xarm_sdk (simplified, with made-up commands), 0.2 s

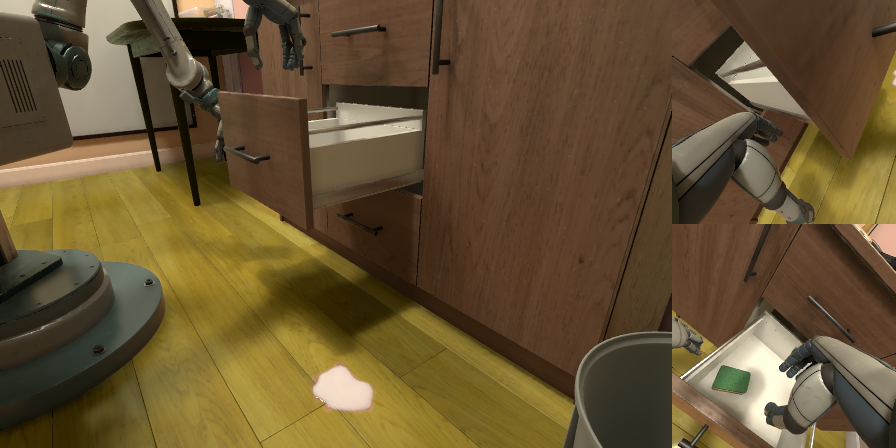R 555 161 548, -4 -4 -100, 72 69 -5, 47, tips 15 16 122, 21 79 123, 5 79 123, -12 80 120, -28 81 107. L 416 311 335, -1 0 -100, -98 -21 1, 93, tips 15 10 122, 21 -103 119, 4 -105 123, -13 -106 119, -28 -102 98. Camera 751 -608 533, -10 92 -38, 99 10 -3
right.set_servo_cartesian([555.3, 160.8, 547.6, -177.0, -0.1, 133.6])
right.set_gripper_position(434)
right.move_thumb(15.4, 16.3, 121.8)
right.move_index(21.1, 78.8, 122.6)
right.move_middle(4.5, 78.9, 123.2)
right.move_ring(-12.3, 79.6, 119.6)
right.move_little(-27.7, 80.9, 106.6)
left.set_servo_cartesian([416.2, 310.9, 335.0, 179.5, 0.0, -77.6])
left.set_gripper_position(850)
left.move_thumb(15.0, 9.7, 122.0)
left.move_index(21.3, -103.4, 119.0)
left.move_middle(4.0, -105.0, 122.9)
left.move_ring(-12.6, -105.6, 119.4)
left.move_little(-28.3, -101.5, 98.4)

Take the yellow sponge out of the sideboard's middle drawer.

right.set_servo_cartesian([555.2, 160.9, 547.4, -176.9, -0.1, 133.6])
right.set_gripper_position(435)
right.move_thumb(14.8, 15.8, 121.4)
right.move_index(20.8, 79.4, 122.4)
right.move_ring(-12.4, 79.6, 119.0)
right.move_little(-27.2, 80.7, 106.7)
left.set_servo_cartesian([416.2, 311.0, 334.9, 179.5, 0.0, -77.6])
